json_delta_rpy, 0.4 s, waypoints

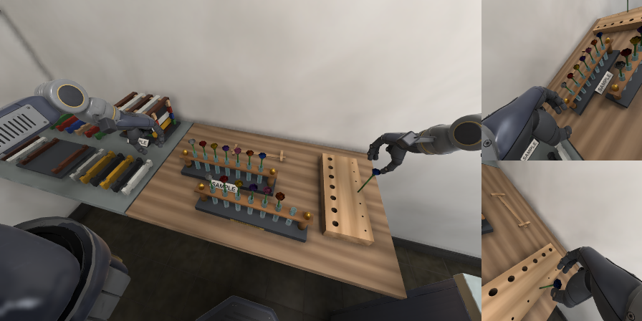R 589 -275 209, -1 0 -100, 94 34 -1, 39, tips 15 20 124, 23 74 125, 6 74 125, -10 40 66, -21 39 59. L 450 409 228, 0 0 -100, -91 42 0, 32, tips 14 -23 124, 24 -70 125, 6 -70 125, -10 -40 66, -22 -39 59. Base. Camera 110 22 627, 66 19 -73, 27 -96 0

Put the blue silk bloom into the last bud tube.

{"right": {"position": {"x": 13.1, "y": -19.1, "z": -1.3}, "rotation": {"roll": 0.0, "pitch": -0.3, "yaw": 0.0}, "thumb": {"thumb_x": -0.1, "thumb_y": 0.1, "thumb_z": 0.0}, "index": {"index_x": 0.0, "index_y": -0.1, "index_z": 0.0}, "middle": {"middle_x": 0.0, "middle_y": -0.1, "middle_z": 0.0}, "ring": {"ring_x": 0.0, "ring_y": 0.0, "ring_z": 0.1}, "little": {"little_x": 0.2, "little_y": 0.0, "little_z": 0.1}}, "left": {"position": {"x": -0.1, "y": 0.3, "z": 0.2}, "thumb": {"thumb_x": -0.3, "thumb_y": 0.2, "thumb_z": 0.0}, "index": {"index_x": 0.0, "index_y": -0.1, "index_z": 0.0}, "middle": {"middle_x": 0.0, "middle_y": -0.1, "middle_z": 0.0}, "ring": {"ring_x": 0.0, "ring_y": -0.1, "ring_z": -0.5}, "little": {"little_x": 0.2, "little_y": 0.0, "little_z": 0.0}}, "base": {"forward": 0.1, "left": 0.0, "turn_left": 0.0}}
